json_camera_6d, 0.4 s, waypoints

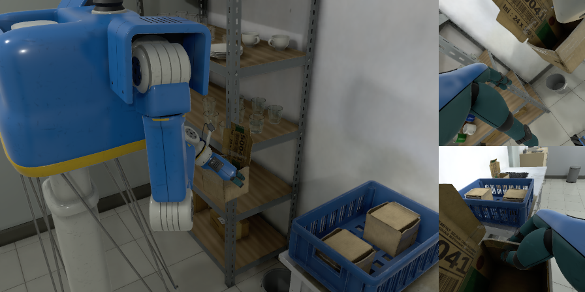R 67 105 1244, 53 42 73, 56 47 -68, 0, tips 15 37 124, 21 49 125, 4 52 124. L -152 18 1346, 0 89 47, -84 25 -48, 96, tips 15 12 123, 21 -106 124, 4 -106 125. Base. Camera 771, 0 -89 -46
{"right": {"position": [0.067, 0.105, 1.244], "rotation": [0.632, -0.774, -0.019, 0.561, 0.475, -0.679], "gripper": 0.000, "thumb": [0.015, 0.037, 0.124], "index": [0.021, 0.049, 0.125], "middle": [0.004, 0.052, 0.124]}, "left": {"position": [-0.152, 0.018, 1.346], "rotation": [0.539, 0.393, -0.745, -0.842, 0.250, -0.478], "gripper": 0.096, "thumb": [0.015, 0.012, 0.123], "index": [0.021, -0.106, 0.124], "middle": [0.004, -0.106, 0.125]}, "base": [0.000, 0.000, 0.000]}

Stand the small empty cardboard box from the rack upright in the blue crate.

{"right": {"position": [0.066, 0.104, 1.245], "rotation": [0.632, -0.775, -0.018, 0.560, 0.473, -0.680], "gripper": 0.000, "thumb": [0.018, 0.050, 0.119], "index": [0.020, 0.045, 0.123], "middle": [0.005, 0.048, 0.122]}, "left": {"position": [-0.152, 0.018, 1.348], "rotation": [0.539, 0.390, -0.747, -0.842, 0.249, -0.478], "gripper": 0.096, "thumb": [0.015, 0.012, 0.123], "index": [0.021, -0.106, 0.124], "middle": [0.004, -0.106, 0.125]}, "base": [-0.005, -0.022, -0.005]}
